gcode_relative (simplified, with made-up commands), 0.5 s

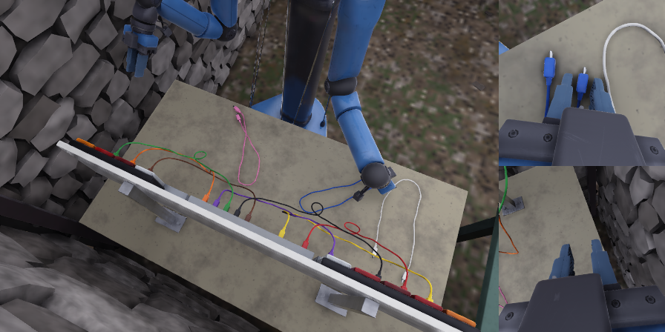R 466 -301 296, 67 0 -74, 0 -100 0, 26. L 218 529 20, -44 24 -86, 47 88 0, 26. Base. Camera 743 393 1042, -27 -26 -93, -59 81 -5

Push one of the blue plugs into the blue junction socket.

T2 G91 G1 X0.6 Y0.3 Z-1.3 A0.0 B0.0 C0.0 S0.4
